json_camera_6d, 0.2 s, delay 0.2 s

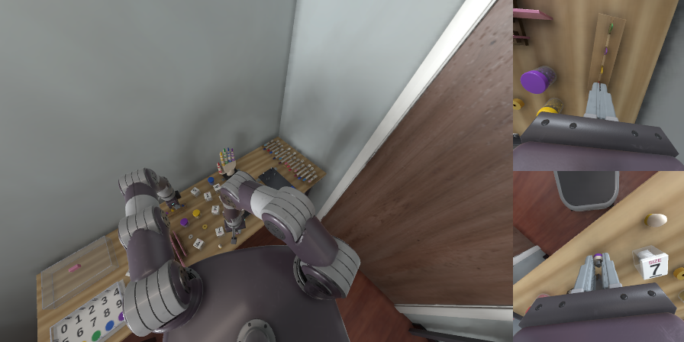R -103 314 900, 0 61 79, -97 19 -15, 16. L -449 199 971, -1 61 79, -52 -68 52, 1. Base. Camera 939, 0 -61 -79
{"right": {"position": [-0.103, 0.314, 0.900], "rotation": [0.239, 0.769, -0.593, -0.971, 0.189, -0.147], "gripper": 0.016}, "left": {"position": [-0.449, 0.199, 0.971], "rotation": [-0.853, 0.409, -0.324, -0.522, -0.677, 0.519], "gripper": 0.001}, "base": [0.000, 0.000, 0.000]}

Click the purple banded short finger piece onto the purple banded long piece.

{"right": {"position": [-0.093, 0.252, 0.823], "rotation": [0.381, 0.730, -0.567, -0.925, 0.301, -0.233], "gripper": 0.000}, "left": {"position": [-0.449, 0.199, 0.972], "rotation": [-0.853, 0.410, -0.323, -0.522, -0.678, 0.518], "gripper": 0.000}, "base": [0.000, 0.000, 0.000]}
